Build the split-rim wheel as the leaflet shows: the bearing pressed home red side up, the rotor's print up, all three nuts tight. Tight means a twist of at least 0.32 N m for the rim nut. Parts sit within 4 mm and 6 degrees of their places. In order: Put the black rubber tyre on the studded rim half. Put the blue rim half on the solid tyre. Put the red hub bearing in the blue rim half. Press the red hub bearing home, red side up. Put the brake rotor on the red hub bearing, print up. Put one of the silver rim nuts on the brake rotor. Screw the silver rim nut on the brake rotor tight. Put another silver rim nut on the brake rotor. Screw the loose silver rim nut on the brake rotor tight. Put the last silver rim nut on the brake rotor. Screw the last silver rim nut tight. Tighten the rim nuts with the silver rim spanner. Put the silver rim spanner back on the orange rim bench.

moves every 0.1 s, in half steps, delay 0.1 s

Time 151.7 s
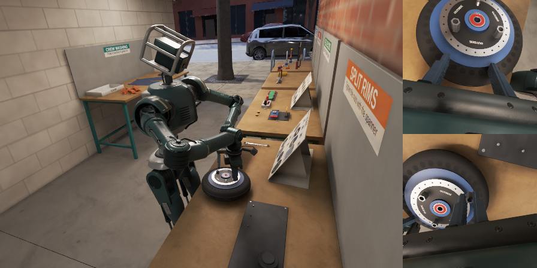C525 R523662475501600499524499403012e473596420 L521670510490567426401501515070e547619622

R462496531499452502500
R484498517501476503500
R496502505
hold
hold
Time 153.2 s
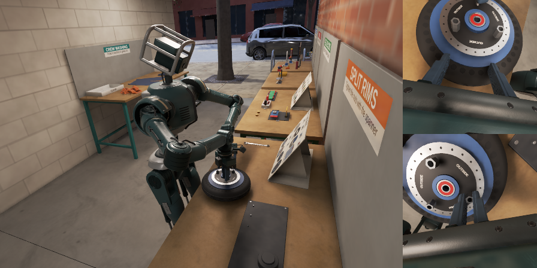C525 R518667480501600499536499407012e474599420 L521670511490567426401501515070e547619622

R501508498500594500500
R501508498500612500500
R501508498500620500500
R501508498500622500500
R501508498500624500500e496514500
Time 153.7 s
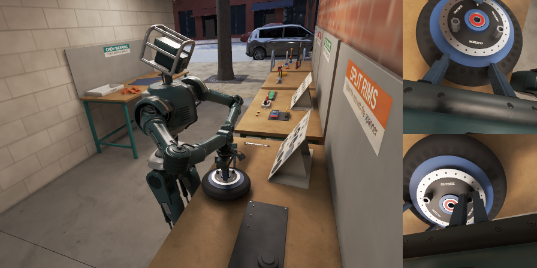C525 R518667480501600499441500419012e473603421 L521670511490567426401501515070e547619622

R501508498502622501500e494512499
R501508498502622501500
R501506498500622500500
R501506498500622500500
R501506498502622501500
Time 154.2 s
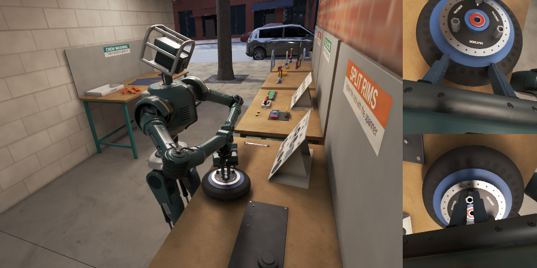C525 R518667480501600499402501518012e471607421 L521670511490567426401501515070e547619622

R501506498502622501500
R501504498500624500500
R501504498499622502500e497516503
R501504498501622503500
R501504498500622500500
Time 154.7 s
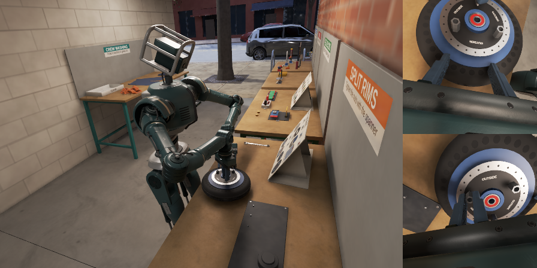C525 R518667480501600499473501596012e470611422 L521670511490567426401501515070e547619622

R501502498500624500500
R501502498502622501500e496514505
R501502498500622500500
R501500498500622500500
R501500498502620501500
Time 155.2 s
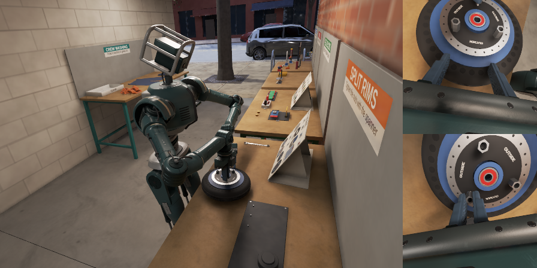C525 R518668480501600499576500565012e469616423 L521670511490567426401501515070e547619622

R501500498502620501500
R501498498500614500500
R501498498500572500500
hold
hold
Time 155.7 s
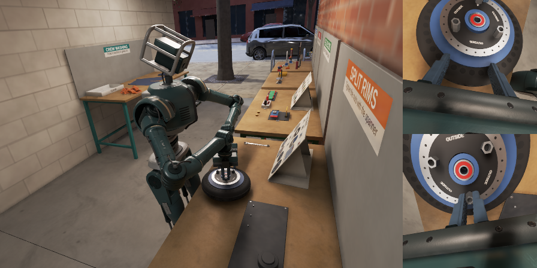C525 R518668480501600499600499494012e467620424 L521670511490567426401501515070e547619622

hold
R501500498500484500510
R501502498500462500507
R500504500499426502500e507482494
R500502500499396502500
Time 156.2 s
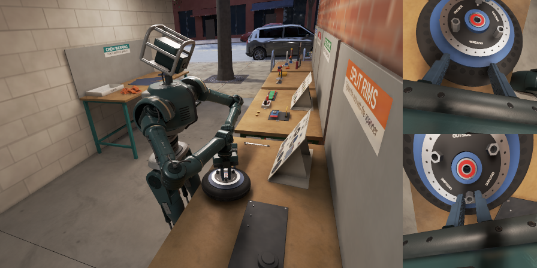C525 R518668479501600499597499524019e468618424 L521670510490567426401501515070e547619622

R502500501500382500500
R502502501500380500500
R500502500502380501500
R500500500502380501500
R502500501501380498500e505478493
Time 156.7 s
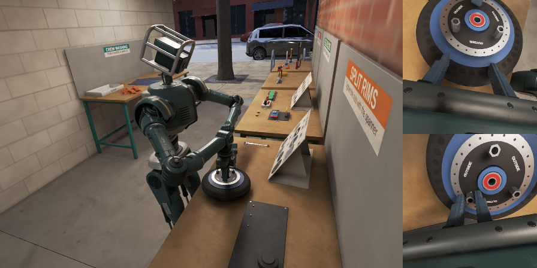C525 R518668480500600500523500597019e469613422 L521670510490567426401501515070e547619622

R502500501501378498500
R501500498500380500500
R501500498500380500500
R500500500500380500500
R500500500500378500500
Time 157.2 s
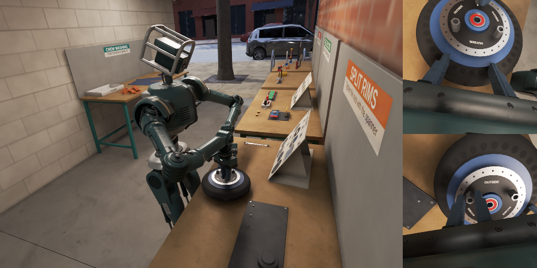C525 R518668480501600499422501563019e471609421 L521670510490567426401501515070e547619622

R500502500500378500500e507480499
R503502499500380500500
R503500499500380500500
R500500500500380500500
R500500500500380500500
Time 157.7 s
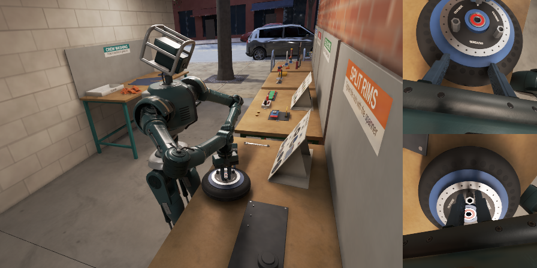C525 R518668480501600499410501457019e472604421 L521670510490567426401501515070e547619622

R500502500500380500500
R503500499500380500500e505480498
R502500501500378500500
R500500500500378500500
R500502500500386500489
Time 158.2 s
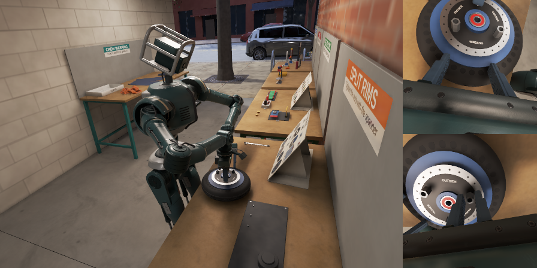C525 R518668480501600499501499400019e473600420 L521670511490567426401501515070e547619622

R501500498500414500500
R503500499500452500500
R503500499500506500500
R503500499500556500500
R501500498500594500500e496506498
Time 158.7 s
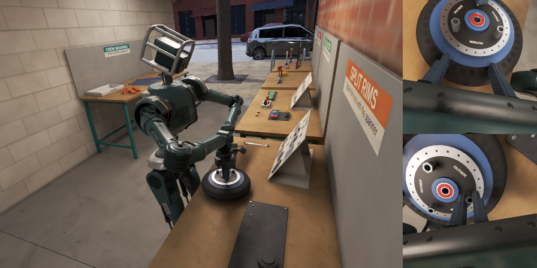C525 R518668480501600499522499403012e473600420 L521670510490567426401501515070e547619622

R501500498500612500496
R501500498502618501500
R501500498502620501500
R501500498500622500500
R501500498499622502500
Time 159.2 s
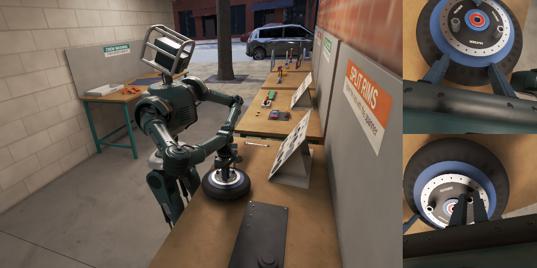C525 R518668480501600499424501435012e472604421 L521670511490567426401501515070e547619622

R501500498501622503500
R501500498500620500500e496510500
R501500498500620500500
R501500498500620500500
R501500498500622500500
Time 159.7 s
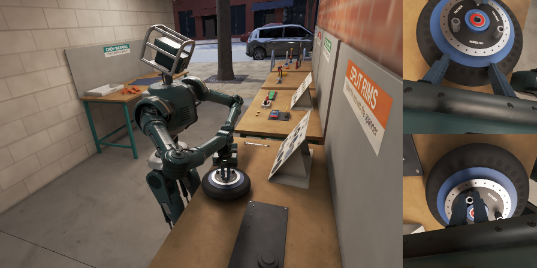C525 R518668480501600500408501540012e471608421 L521670511490567426401501515070e547619622

R501500498499620502500
R501500498499622502500
R501500498500622500500e495512502
R501500498500620500500
R501500498500620500500
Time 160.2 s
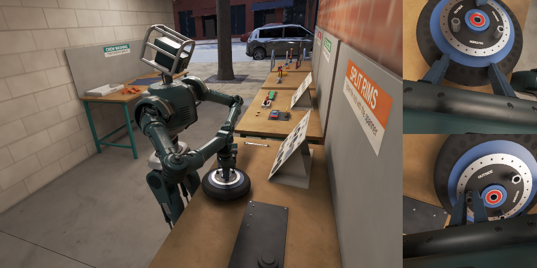C525 R518668480501600499496501600012e470612422 L521670511490567426401501515070e547619622

R500500500500622500500
R500500500502622501500
R500500500502620501500
R500500500499620502500e497514503
R500500500499620502500
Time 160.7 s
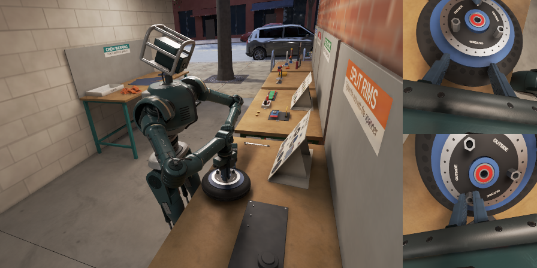C525 R518668480501600499588499547012e468617423 L521670510490567426401501515070e547619622

R500500500502612501500
R500500500502572501500
hold
R500500500500504500500
hold
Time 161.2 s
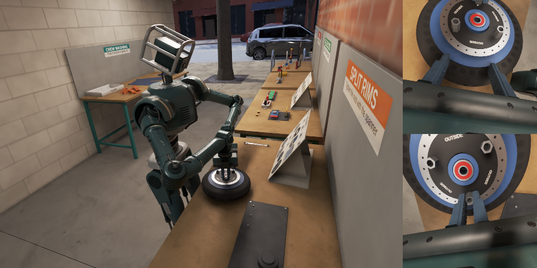C525 R518668480501600499600499494012e467620424 L521670510490567426401501515070e547619622

hold
R500500500500484500510
R500500500500462500507
R501500498500426500500
R503500499500396500500
R503500499500384500500
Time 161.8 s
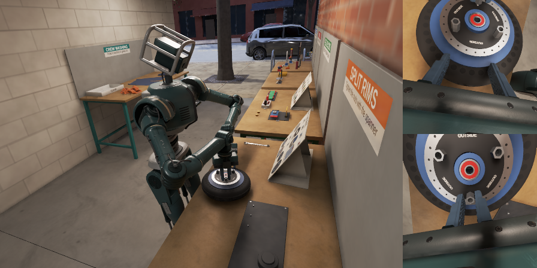C525 R518668480501600499594499533019e468617423 L521670510490567426401501515070e547619622

R502502501500380500500e508476492
R500502500500378500500
R500500500500380500500
R500500500500380500500
R501500498500380500500
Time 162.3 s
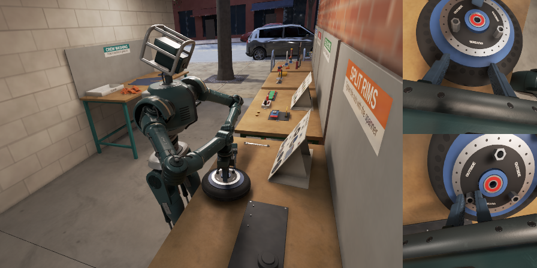C525 R518668480501600499512501599019e470612422 L521670510490567426401501515070e547619622

R503500499500378500500
R503500499500378500500
R502500501500380500500e505478493
R500502500500380500500
R500500500500380500500
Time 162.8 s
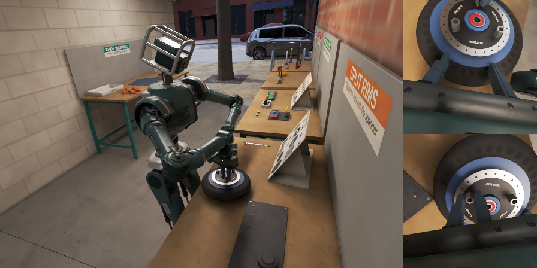C525 R518668480501600499415501553019e471607421 L521670510490567426401501515070e547619622

R500500500500378500500
R501500498500378500500
R501502498500380500500
R503500499500380500500e505480498
R500500500500380500500
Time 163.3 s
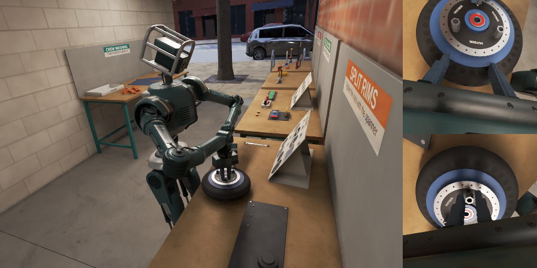C525 R518668480501600499415501447019e472603421 L521670510490567426401501515070e547619622

R502500501500380500500
R500502500500380500500
R500500500500380500500
R500500500500384500489
R503500499500412500500
